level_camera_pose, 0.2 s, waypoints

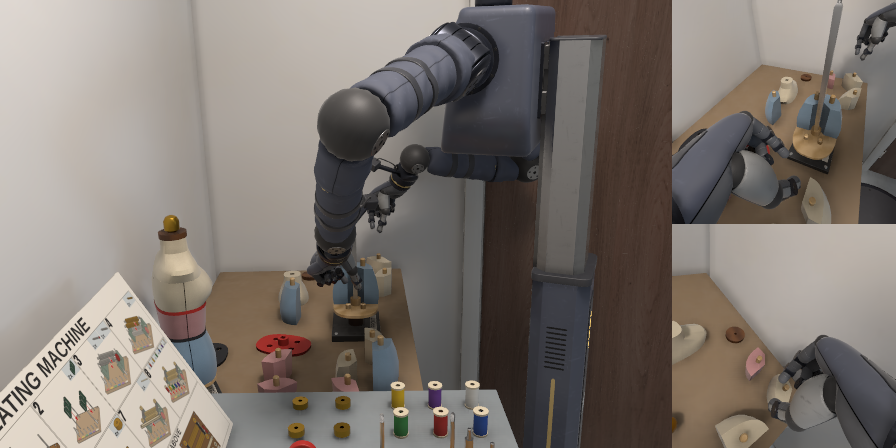R 89 508 1645, -18 98 -10, -43 2 90, 11, tips 15 28 124, 15 65 125, 6 44 74, -10 40 66, -22 39 59. L 12 496 1231, 42 84 35, 64 1 -77, 14, tips 15 -26 124, 15 -67 126, 6 -44 74, -10 -40 66, -22 -39 59. Base. Camera 680, -1 29 96, 100 3 0
R522627661482598490457502590011t500500500i500500500m500500500r500500500l500500500 L503624558542584535564501423014t500500500i500500500m500500500r500500500l500500500 B500500500

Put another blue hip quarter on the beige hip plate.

Rl500500499 L504624555540584537567501425014m500500499l500500499
